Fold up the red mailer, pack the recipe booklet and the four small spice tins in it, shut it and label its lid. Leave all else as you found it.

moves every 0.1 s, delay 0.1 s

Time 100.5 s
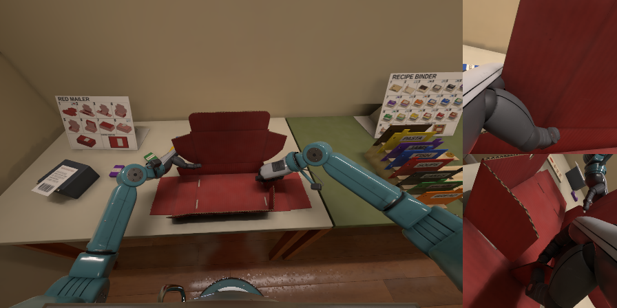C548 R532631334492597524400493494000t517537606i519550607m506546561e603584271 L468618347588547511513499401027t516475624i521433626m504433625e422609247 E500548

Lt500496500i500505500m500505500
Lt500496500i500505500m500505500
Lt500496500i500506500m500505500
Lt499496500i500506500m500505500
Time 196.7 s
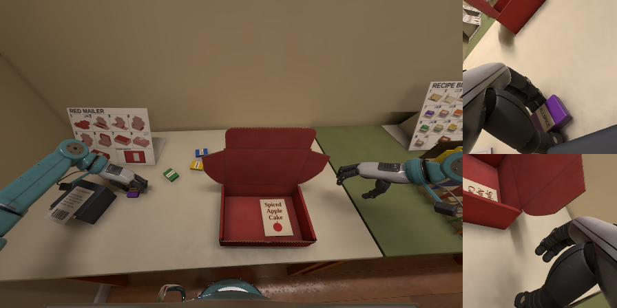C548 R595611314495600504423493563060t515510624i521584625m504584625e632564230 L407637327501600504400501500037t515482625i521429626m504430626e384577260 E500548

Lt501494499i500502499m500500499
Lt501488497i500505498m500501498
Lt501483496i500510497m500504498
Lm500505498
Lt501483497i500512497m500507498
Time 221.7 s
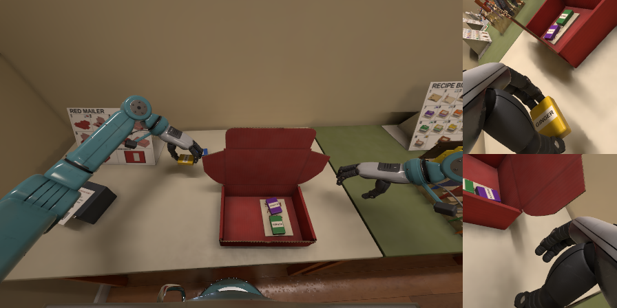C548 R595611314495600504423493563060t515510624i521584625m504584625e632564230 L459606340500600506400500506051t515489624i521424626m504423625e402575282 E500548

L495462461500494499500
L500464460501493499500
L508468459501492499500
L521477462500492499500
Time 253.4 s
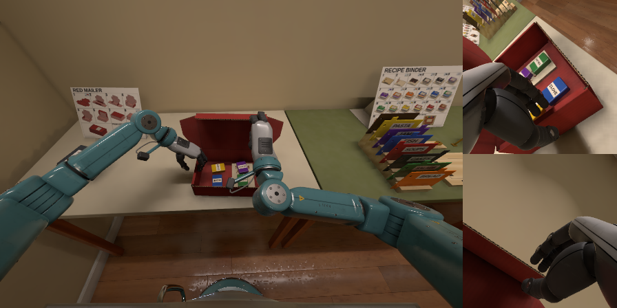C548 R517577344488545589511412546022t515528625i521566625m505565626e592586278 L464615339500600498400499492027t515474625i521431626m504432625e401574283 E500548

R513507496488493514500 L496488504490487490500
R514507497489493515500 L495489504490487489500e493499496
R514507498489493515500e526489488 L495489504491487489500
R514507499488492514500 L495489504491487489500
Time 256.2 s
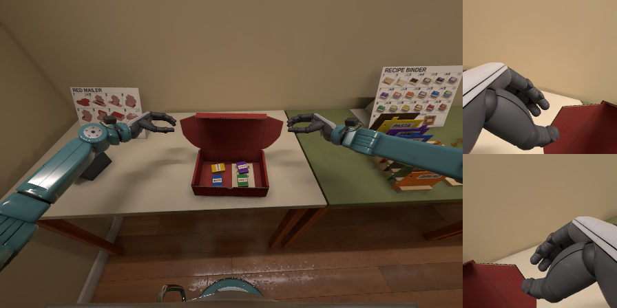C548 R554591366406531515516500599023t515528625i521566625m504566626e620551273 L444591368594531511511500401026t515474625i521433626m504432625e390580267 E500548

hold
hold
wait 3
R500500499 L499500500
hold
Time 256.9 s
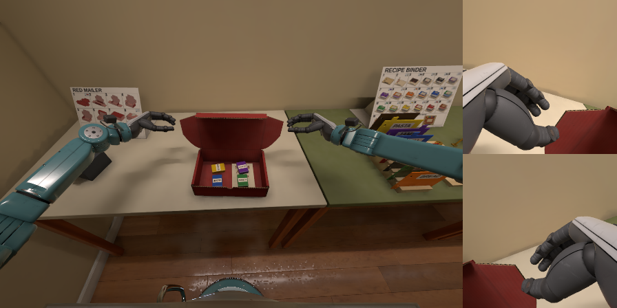C548 R554591366406531515516500599023t515528625i521566625m504566626e620551273 L444591368594531511512500401026t515474625i521433626m504432625e390580267 E500548

hold
hold
R491503502 L509503502
R482506504 L518506503
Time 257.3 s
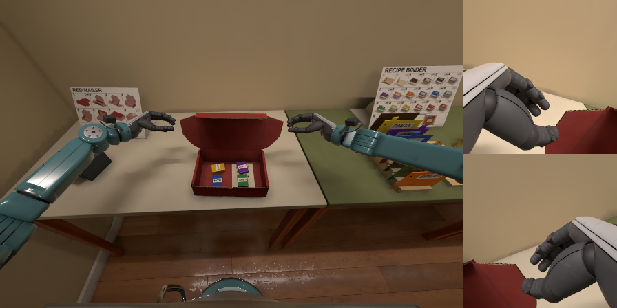C548 R553591366406531515516500599023t515528625i521566625m504566626e620552274 L445592368594531511512500401026t515474625i521433626m504432625e391580268 E500548

R477507505 L523508504
R479507505 L522507503
R486504503 L513504502
hold
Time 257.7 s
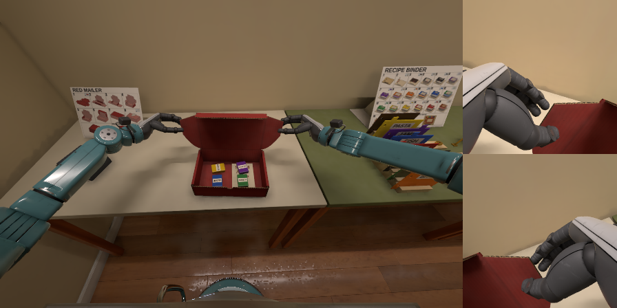C548 R545594368406531515516500599023t515528625i521566625m504566626e616556277 L453594370595531511512500401026t515474625i521433626m504432625e394582270 E500548

L500500500
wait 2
Rt500506499i500495500m500494499 Lt500494500i500506500m500504501
hold
Rt500506500i500495500m500494500 Lt500494500i500507500m500505500
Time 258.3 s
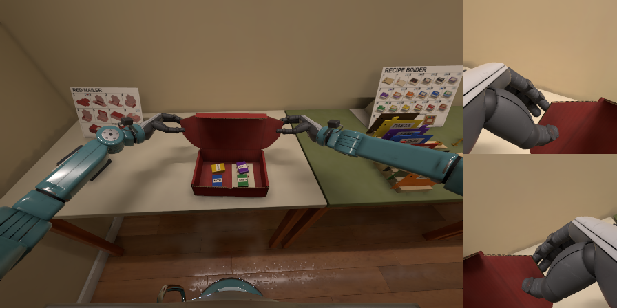C548 R545594368406531515516500599015t515532624i521562625m504562625e616556277 L453594370594531511512500401019t515470625i521437626m504435626e394582270 E500548

Ri500495500m500495500 Lt500495499i500507499m500506499
Rt500503500i500495500m500495500 Lt500495500i500507500m500506500
Rt500504500i500495500m500495500 Lt500496500i500506500m500505500
Rt500505500i500495500m500495500 Lt500496500i500506500m500505500
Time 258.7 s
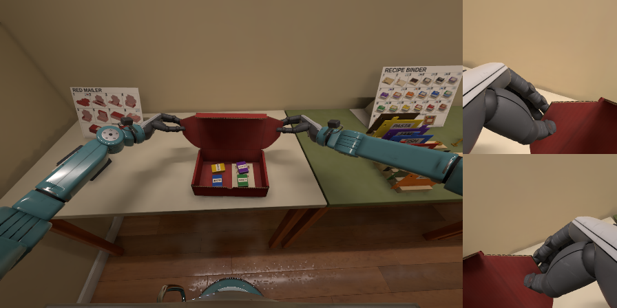C548 R545594368406531515516500599005t515536624i521556626m504556625e616556277 L453594370594531511512500401006t515464625i521445626m504442626e394582270 E500548

Rt500499500i500494500m500495500 Lt500495500m500506500
Rt500503499i500497499m500499499 Lt500497500m500506500
Rt502518493i499490495m500496497 Lt500498499i499503499m500501499
Rt504532484i498483490m500492495 Lt501484494i498512495m500503497
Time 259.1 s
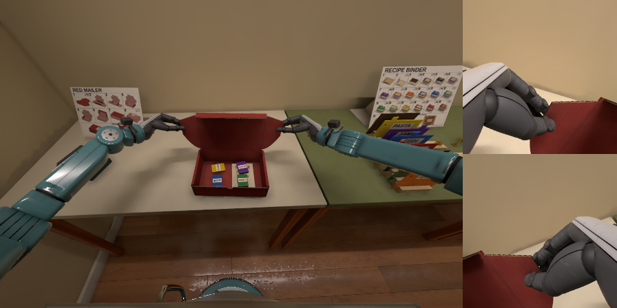C548 R545594368406531515516500599000t515538624i521552625m504553625e616556277 L453594370594531511512500401001t515463625i522447626m504447626e394582270 E500548

Rt505537480i498478488m500489494 Lt503471486i497521490m500507495
Rt505534481 Lt505462479i497527485m501511494
R501500500t505534481i498477487m502488493
Li496527485
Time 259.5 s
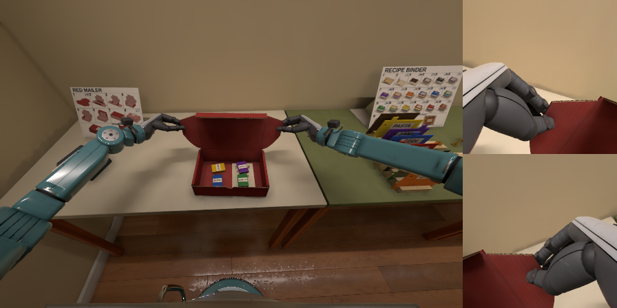C548 R544594368406531515516500599000t515541623i520553625m504552624e616556277 L454594370594531511512500401000t516460624i522448626m506448624e394582270 E500548

hold
hold
hold
hold
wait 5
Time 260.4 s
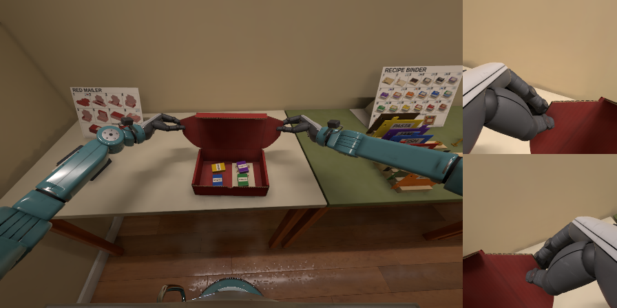C548 R545594368406531515516500599000t516541623i521552624m508552624e616556277 L454594370594531511512500401000t516460624i522449626m507448624e394582270 E500548

R499500496500503500500i498478488m497487492 L499500497500496501500
R497500489500508500500 L500501490500490501500
R497500483500512500500 L501501483500487501500
R497502483500512500500t506534481m503489494 L502502481499489500500e480490483
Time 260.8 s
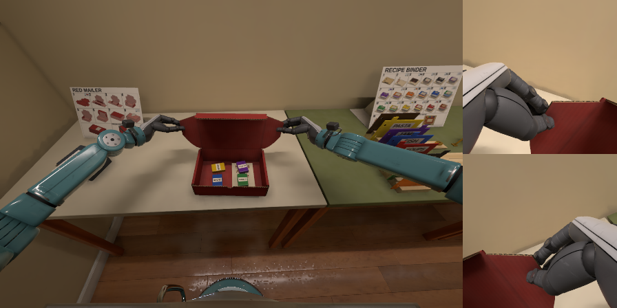C548 R544594365408531524526500597000t514541623i521552624m501552624e619564270 L453594367592532523524500403000t516460624i522449626m507447624e388578265 E500548

R497502487500510500500 L504501485500491499500t505465480m498512493e492502484
R497502489500509500500e497525482 L507500487500493499500
R497501489500509500500e495523484 L506500488500492499500
R494501487500511500500 L506502487500489500500m503511494
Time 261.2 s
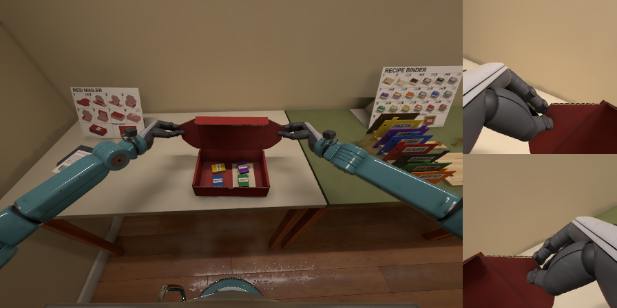C548 R544594360413532538539499592000t514541623i522552624m501553624e618575261 L454594361589531534536500407000t514460624i521449626m501447624e388584258 E500548

R490502485499515501500 L508502485500485500500
R487502484500518501500 L510502484500482500500
R486502484500518501500 L512502485499481500500
R485502486499518500500 L513502487499481500500
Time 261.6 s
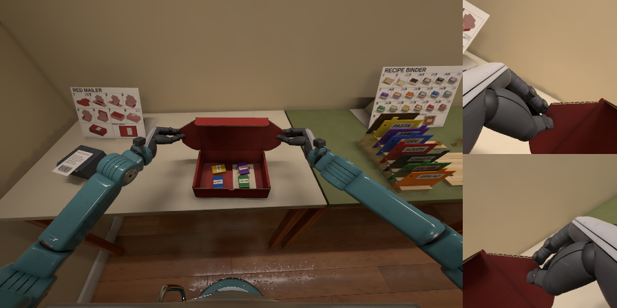C548 R542594355424532557560500580000t514541623i522552624m501553624e610590253 L456594356578531555557500418000t514459623i521449626m503447624e405602246 E500548

R485502489498518499500 L514502489498482501500e557527484
R484502490498518499500 L515502490497482501500e552519489
R483502491498517499500 L517503491497482502500e546513494
R482502491497517498500 L517503491497482502500e541509497
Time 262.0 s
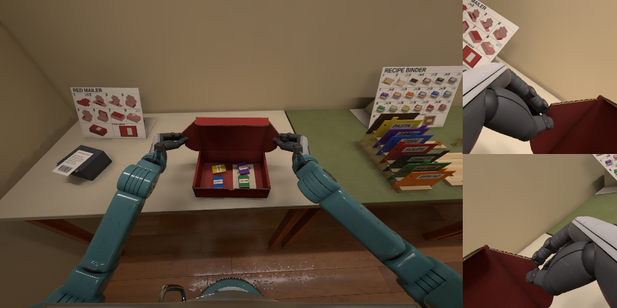C548 R538594351443534575579500561000t515540623i522552624m502552624e594602252 L460594352560534573577500437000t515459624i521449626m503447624e425611241 E500548

R482503492497517498500 L518504492497483502500e538505500
R480503492497518498500 L520504492496483502500e536502503
R477505491496517499500 L522506492496483502500e535500506
R478509488497514499500 L521510489497486501500e524500503
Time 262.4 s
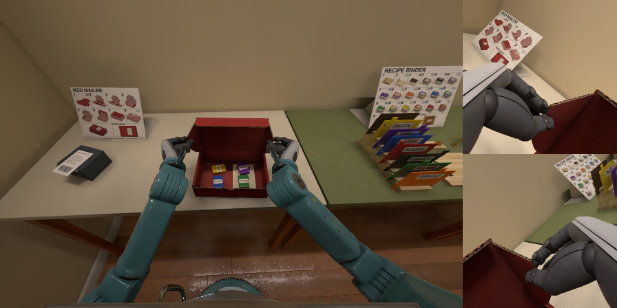C548 R532595348465538586593500538000t516540624i522552625m502551624e575608254 L465595349538538584591500459000t516460624i521448626m504448624e440613242 E500548

R482515484499509500500t503535481m503489494 L517516485498490501500e508501497
R487522479501504501500 L511523481500495500500e489501491
R491528477503500501500 L506529479502499499500e473501488
R493533479505498502500 L503534481505501498500e467500487
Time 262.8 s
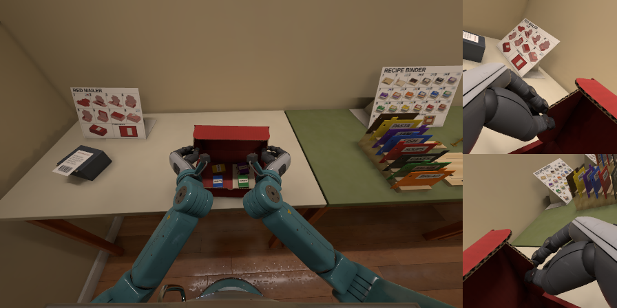C548 R530601341475535590596499527000t517540624i522553625m502551624e570611248 L468601341529535589595500469000t516461624i522449626m504449623e437613238 E500548

R494535482506497503500 L502536483506502497500e474500484
R495526488505497503500t501534481m504488493e505503480 L503525489504502498500
L503513496501502499500
hold
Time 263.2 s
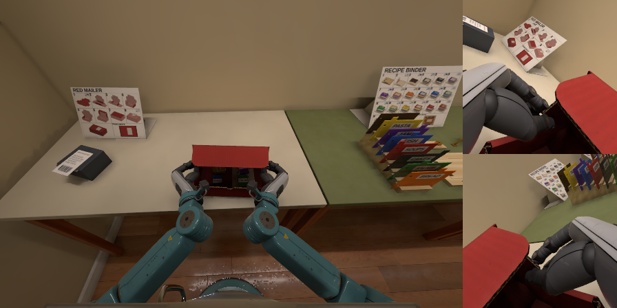C548 R529610335473526593596499528000t516540624i522553625m501551624e572612240 L468610336530526592595500469000t516461624i522449626m504450623e430613233 E500548

Lt504464480m501507496
hold
Rt500522490i498486493m503492495
Rt500504499i500497499m501499499
Rt500499500i500501500m500501500
R496503500498498500500t500499500i499501500m499502500
Rt499499500i499501500m499502500 L504503500
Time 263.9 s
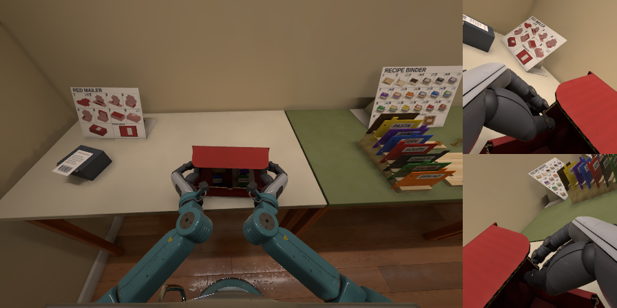C548 R529610335473527592596500528001t517538624i523555625m502552624e572612240 L468610336530526592595500469000t516461624i522449626m504449623e430613233 E500548

Rt499498500i500501500m499503500
R498501501t499493499i500506499m499509500 L503503500
Rt499490500i500511499m500512501
Rt499492500i498511499m501510501
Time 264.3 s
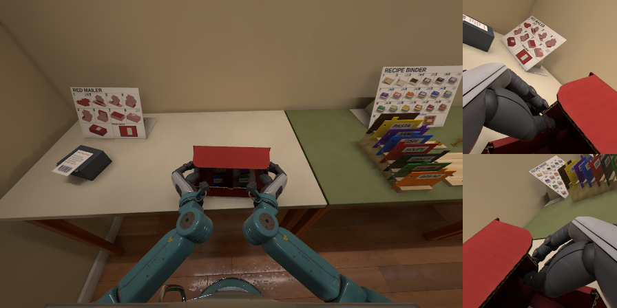C548 R528611335472528592596500529011t516534624i523561625m501559624e572612240 L469610336530526592595500469000t516461624i522449626m504449623e430613233 E500548

Ri498509500m502505501 Lt503463479i496527485
Ri498505500m502502500
Ri500498501m502500500
Ri500495501m502500500
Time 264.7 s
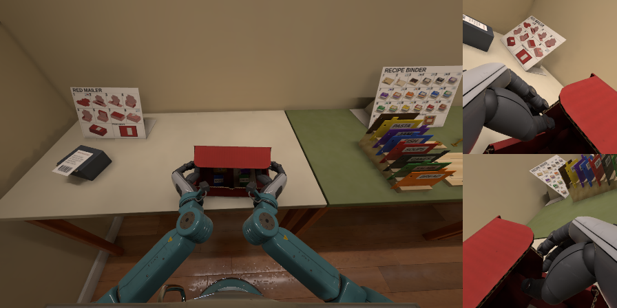C548 R528611335472528592596500529027t516528624i521572625m503567625e572612240 L469610336531526592595500468000t516461624i522449626m504449623e430613233 E500548

Rm502499500
Rm502499500
Ri500497499
R500500495
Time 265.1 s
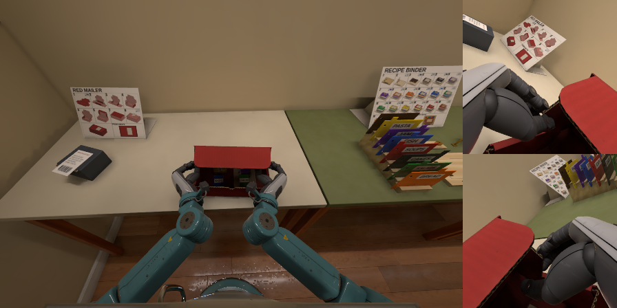C548 R528611335472528592596500529026t516527624i521568626m505567625e572612240 L469610336531526592595500468000t516461624i522449626m504449623e430613233 E500548

R502500484i500497499m500499500
R508500476500499500500m499500500
R521497478500495500500i500496500
R534495485500490500500m499500500e556484484
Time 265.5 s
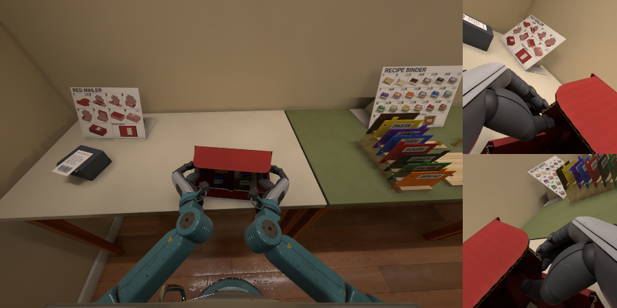C548 R530611328470528591595500531024t516527624i521566625m505566625e579611233 L469610336531526591595500468000t516461624i522449626m504449623e430613233 E500548

R545493492500485500500i501500500e574471488
R543493497500486500500t500501500i500502500e568466492
R524496499500492500500
hold
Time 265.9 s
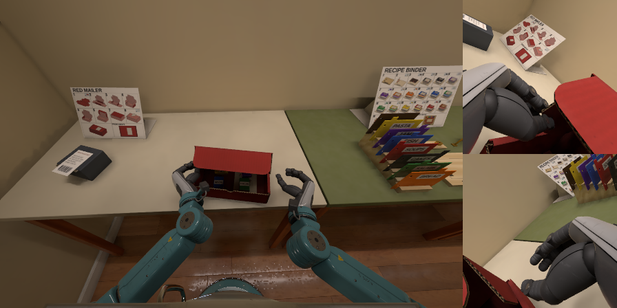C548 R546608325454528584588500548024t515527624i521566625m504567625e604600230 L469610336531526591595500468000t516461624i522449626m504449623e430613233 E500548

R500500501
hold
hold
hold
R498478510496498501500t500495500i500505500m500505500
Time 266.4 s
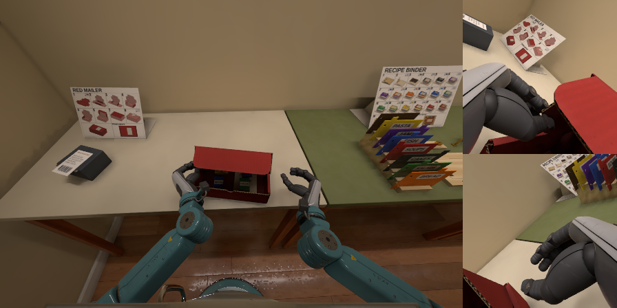C548 R547608325454528584588500548024t515527624i521566625m504567625e604600230 L469610336531526591595500468000t516461624i522449626m504449623e430613233 E500548

R496456519491497503500t500489500i500510500m500510500e502496533 Lt503463479m501507497
R495446522489496503500t500485500i500515500m500515500e499494547
R495447522488496503500t500483500i500517500m500517500e494493553
R493447524488495503500t500482500i500518500m500517500e487490559
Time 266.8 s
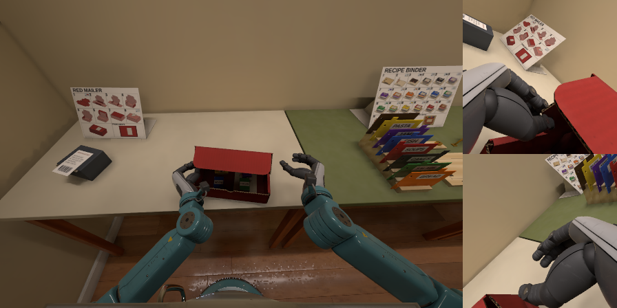C548 R545591332449536578585509551049t515515624i521579625m504579626e603598247 L469610336531526591595500468000t516461624i522449626m504449624e430613233 E500548

R491450525487495503500t500482500i500517500m500517500e481485563
R487462527485494504500t500484500i500515500m500515500e478482560
R485476528484492504500
R485490524484489504500
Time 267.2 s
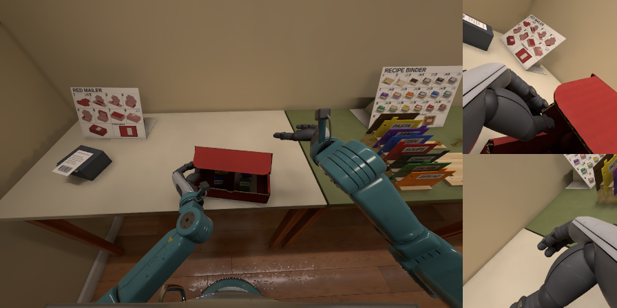C548 R540573342441548565580524554093t515493624i521602625m504600626e594591271 L469610336531526591595500468000t516461624i522449626m505449624e430613233 E500548

R487502520484488505500
R487511518485488505500
R486517517486488505500
R485523517486488505500
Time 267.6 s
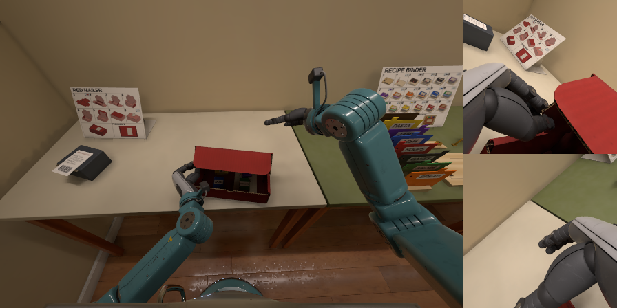C548 R534575350429556542568542560096t515491624i521602626m504602626e589587279 L469610336531526591595500468000t516461624i522449626m505449624e430613233 E500548

R484529518485488504500
R483532518485488504500
R483534517485488504500
R483534518486489505500
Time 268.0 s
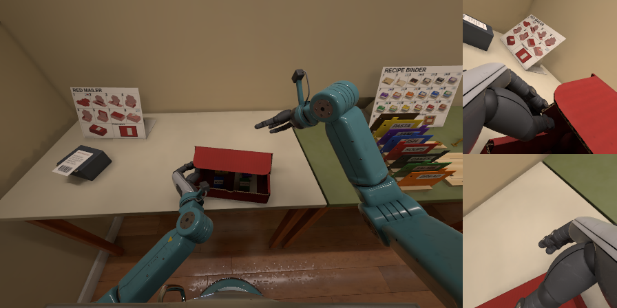C548 R527587356420557516554560560096t515491624i521602626m504602626e583586283 L469610336531526591595500468000t516461624i522449626m505449624e430613233 E500548

R483535518486489504500
R482535517486489504500
R481533514488490504500
R479529507493494502500
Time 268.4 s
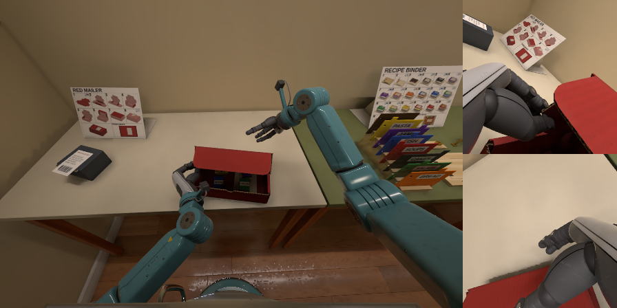C548 R519601362415552490540575553096t515491624i521602626m504602626e574581290 L469610336531527591595500468000t516461624i522449626m505449624e430613233 E500548

R478526501
R478524498
R479522497
R487514498
